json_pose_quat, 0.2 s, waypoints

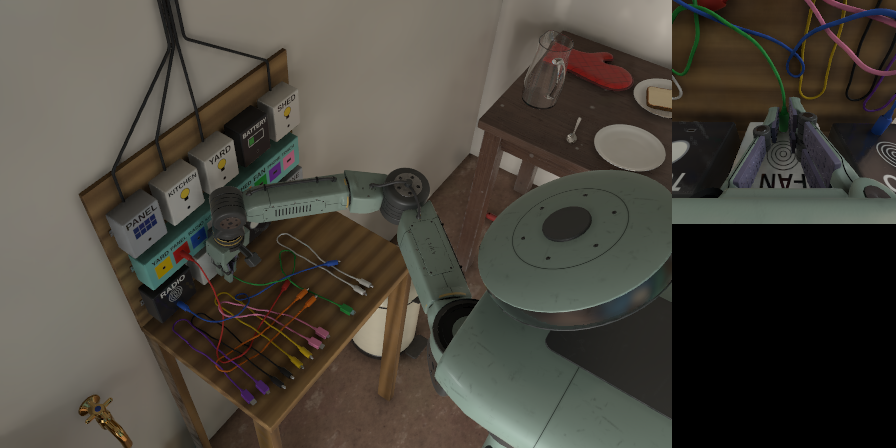R 799 31 64, 18 -1 -98, 1 100 0, 11. Base. Camera 81 568 1250, 39 -51 -77, -80 -60 0
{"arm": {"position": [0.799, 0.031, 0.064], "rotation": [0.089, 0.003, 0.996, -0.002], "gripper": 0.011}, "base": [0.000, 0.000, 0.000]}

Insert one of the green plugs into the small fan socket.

{"arm": {"position": [0.809, 0.031, 0.065], "rotation": [0.101, 0.003, 0.995, -0.001], "gripper": 0.000}}
